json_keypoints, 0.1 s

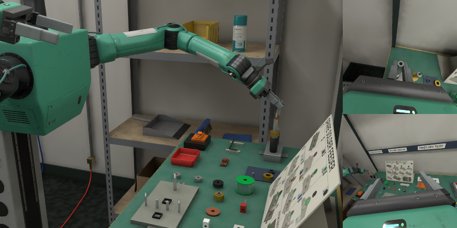R 384 -382 530, 91 31 -28, 31 -95 -3, 110. L 809 359 191, 76 -3 -65, -4 -100 0, 14. Base. Camera 819 -1051 622, -28 90 -33, 96 29 0
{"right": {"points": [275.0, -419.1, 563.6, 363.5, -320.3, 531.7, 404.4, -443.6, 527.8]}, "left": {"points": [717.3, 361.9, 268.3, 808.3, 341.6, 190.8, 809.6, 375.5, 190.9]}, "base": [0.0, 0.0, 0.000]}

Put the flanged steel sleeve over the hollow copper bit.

{"right": {"points": [275.4, -418.8, 563.5, 363.9, -319.9, 531.5, 404.8, -443.2, 527.7]}, "left": {"points": [716.7, 361.7, 265.8, 807.7, 348.3, 188.1, 808.4, 368.7, 188.1]}}
